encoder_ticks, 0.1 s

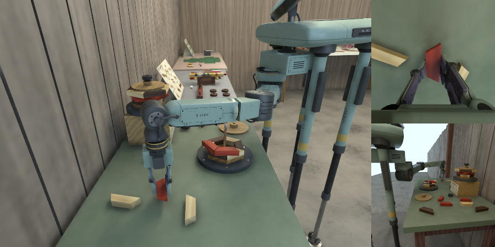R joints -55 99 90 52 84 95 99, 816 323 54, 0 1 -100, -99 11 0, 29. Torso joints 607. Base. Camera 882 896 531, -24 -88 -42, -96 28 -4
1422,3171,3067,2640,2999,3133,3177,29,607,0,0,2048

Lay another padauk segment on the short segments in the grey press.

1322,3189,3041,2818,2976,3143,3159,21,607,0,0,2048
